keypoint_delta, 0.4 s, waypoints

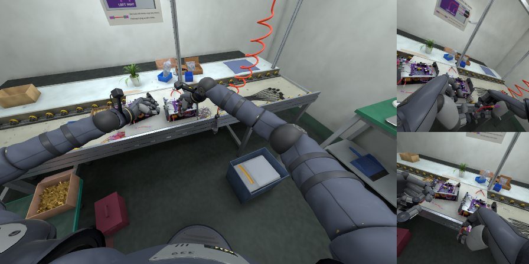R -90 432 504, -39 90 -18, -33 4 94, 0, tips 14 39 124, 17 55 125, 7 45 63, -10 43 56, -22 42 51. L -174 373 477, 83 44 35, 39 0 -92, 8, tips 18 -30 107, 18 -63 108, 6 -44 74, -9 -40 66, -21 -39 60. Base. Head 6 49. Camera 744, 0 75 66, 100 0 0

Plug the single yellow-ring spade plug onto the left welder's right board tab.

R500500500t501510497i501491497m500500500r500500500l501499501 L500500500502500496499500504t500500500i500500500m500500500r500501500l500500500 B522500516
